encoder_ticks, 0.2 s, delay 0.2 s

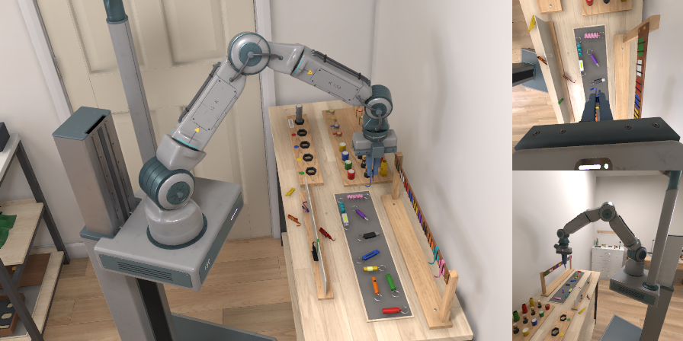R joints -56 40 -35 89 26 59 81, 533 300 236, -1 0 -100, 93 38 0, 6. Torso joints 592. Base. Camera 685 -926 1218, -30 73 -62, 94 32 -7
1415,2506,1648,3065,2346,2719,2969,6,592,0,0,2048

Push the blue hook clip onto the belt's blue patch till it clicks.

1508,2553,1655,2939,2346,2792,2929,6,592,0,0,2048
